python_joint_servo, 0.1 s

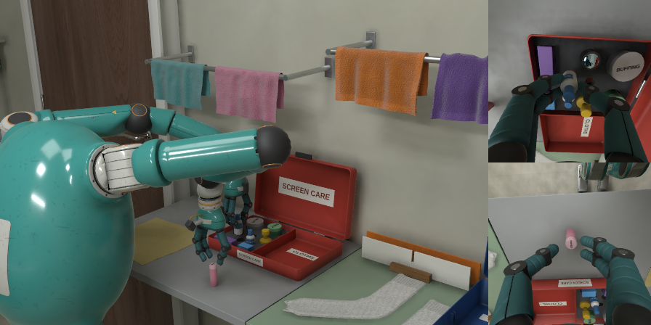R joints 92 81 -102 142 75 -64 -7, 278 -239 89, 0 0 -100, 0 100 0, 32, tips 0 -25 145, 12 24 147, -12 24 147. L joints 110 0 -113 41 -53 67 53, 509 -121 84, 0 0 -100, 100 -1 0, 17, tips 0 19 145, 12 -16 147, -12 -15 147. Torso joints 476. Base. Camera -788 -1342 846, 70 64 -31, 67 -74 -4
right.servo_j([1.603, 1.406, -1.783, 2.487, 1.302, -1.122, -0.122])
right.gripper.move(0.032)
right.move_thumb(0.000, -0.025, 0.145)
right.move_index(0.012, 0.024, 0.147)
right.move_middle(-0.012, 0.024, 0.147)
left.servo_j([1.922, 0.005, -1.974, 0.721, -0.926, 1.174, 0.932])
left.gripper.move(0.017)
left.move_thumb(0.000, 0.019, 0.145)
left.move_index(0.012, -0.016, 0.147)
left.move_middle(-0.012, -0.015, 0.147)
torso.move(0.476)
base.move(0.000, 0.000, 0.000)

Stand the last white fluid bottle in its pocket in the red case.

left.servo_j([1.892, -0.027, -1.980, 0.676, -0.937, 1.165, 0.923])
left.gripper.move(0.002)
left.move_thumb(0.000, 0.010, 0.142)
left.move_index(0.012, -0.008, 0.144)
left.move_middle(-0.012, -0.009, 0.145)
